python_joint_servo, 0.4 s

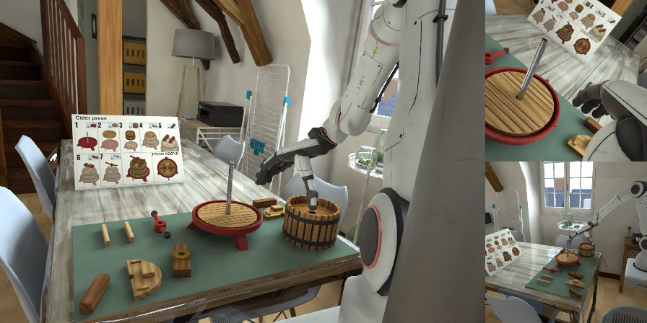R joints 30 16 113 43 46 -97, 594 -148 144, -1 11 -99, 96 30 3, 136, tips 22 -36 164, 30 168 164, 6 169 165, -18 170 159, -40 166 131. Torso joints 461. Base. Camera -160 338 463, 88 -40 -25, -39 -92 9
arm.servo_j([0.519, 0.284, 1.981, 0.746, 0.796, -1.697])
arm.gripper.move(0.136)
arm.move_thumb(0.022, -0.036, 0.164)
arm.move_index(0.030, 0.168, 0.164)
arm.move_middle(0.006, 0.169, 0.165)
arm.move_ring(-0.018, 0.170, 0.159)
arm.move_little(-0.040, 0.166, 0.131)
torso.move(0.461)
base.move(0.000, 0.000, 0.000)

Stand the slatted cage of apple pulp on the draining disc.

arm.servo_j([0.604, 0.206, 2.054, 0.718, 0.643, -1.584])
arm.move_thumb(0.022, -0.036, 0.163)
arm.move_middle(0.006, 0.169, 0.164)
